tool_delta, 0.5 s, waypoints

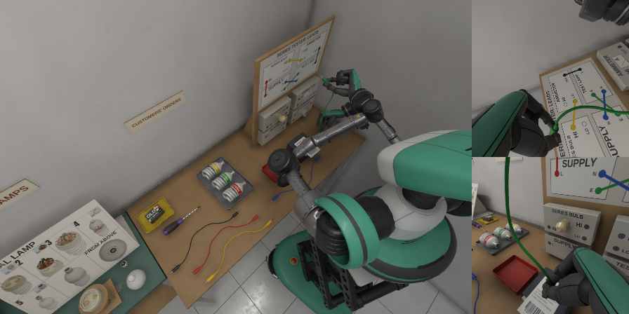R 368 867 701, -37 79 -49, -85 -7 52, 0, tips 13 40 126, 17 48 125, 6 45 62, -10 43 56, -22 42 51. L 326 578 708, -76 25 61, -59 16 -79, 1, tips 15 -35 124, 16 -57 126, 7 -45 62, -10 -43 56, -22 -42 51. Base. Camera 1053, -3 84 55, 100 4 0

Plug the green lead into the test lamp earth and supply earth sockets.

R498502509496524516500t504521493i503484493m500499501r500500500l500500500 L480486487499497496499t501485495i502514495m500500501r500500500l500500500 B500500500
